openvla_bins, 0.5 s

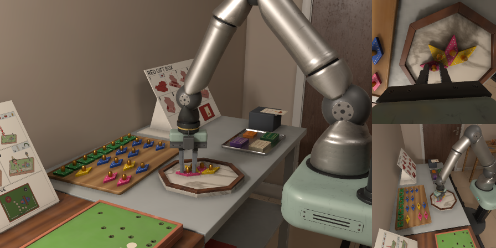R 6 136 1287, -1 96 28, 100 1 2, 26. Camera 526, 1 -96 -28

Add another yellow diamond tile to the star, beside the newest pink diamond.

111 103 122 130 109 122 60
